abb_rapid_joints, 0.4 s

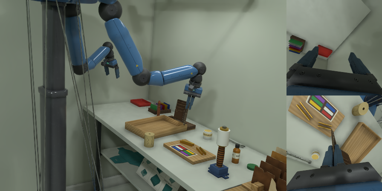R joints 25 23 83 7 -113 -64, 511 -386 1003, -7 15 -99, -66 74 16, 7. L joints 23 7 111 0 -98 -9, 502 392 1046, 31 13 -94, -24 97 6, 94. Torso joints 831. Base. Camera -736 -1515 1464, 61 75 -24, 79 -62 6
T_ROB_R: MoveAbsJ [24.6,22.7,82.8,7.0,-112.5,-63.9], vmax, fine, tool0;
T_ROB_R: g_MoveTo 7.2;
T_ROB_L: MoveAbsJ [22.7,7.4,110.5,-0.1,-98.1,-9.2], vmax, fine, tool0;
T_ROB_L: g_MoveTo 94.0;
Set_torso [831.0];
Set_base [0.0,0.0,0.0];

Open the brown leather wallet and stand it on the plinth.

T_ROB_R: MoveAbsJ [31.7,28.9,72.7,0.2,-108.3,-87.5], vmax, fine, tool0;
T_ROB_R: g_MoveTo 0.6;
Set_base [0.0,-0.1,0.0];
